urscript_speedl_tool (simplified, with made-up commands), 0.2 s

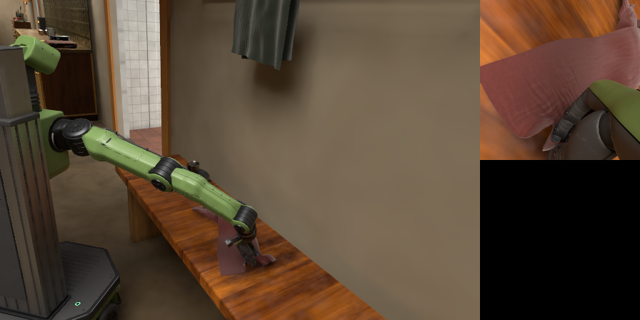R 100 773 973, 50 86 -12, -39 34 86, 0, tips 16 41 123, 22 55 126, 4 54 124, -13 57 123. Camera 796, 3 37 93, 100 -7 0

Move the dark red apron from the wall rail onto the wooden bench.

speedl(in_tool([0.000, 0.000, 0.000, 0.00, 0.00, 0.00]), a=5)
rq_move(156)
set_thumb([-0.005, -0.057, 0.003])
set_index([-0.005, 0.052, -0.001])
set_middle([-0.001, 0.046, 0.001])
set_ring([0.000, 0.024, -0.003])
